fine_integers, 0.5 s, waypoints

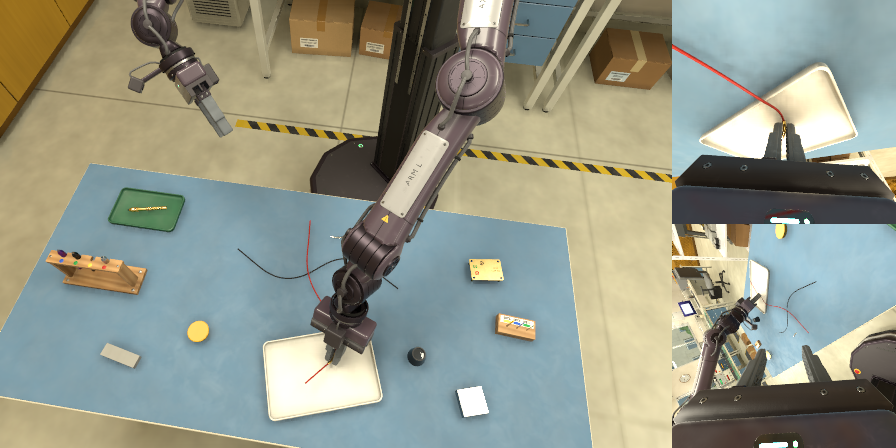R 553 99 249, -9 75 -66, -4 -66 -75, 50. L 605 539 24, 39 23 -89, -39 92 6, 6. Camera 719 678 895, -30 -38 -88, -81 59 2
55301,9890,24890,-22917,22,1197,5011,60497,53873,2443,-5223,26362,2096,584

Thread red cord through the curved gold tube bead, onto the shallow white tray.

55277,9867,24895,-22917,24,1198,5011,60420,53994,2185,-5221,26359,2109,534
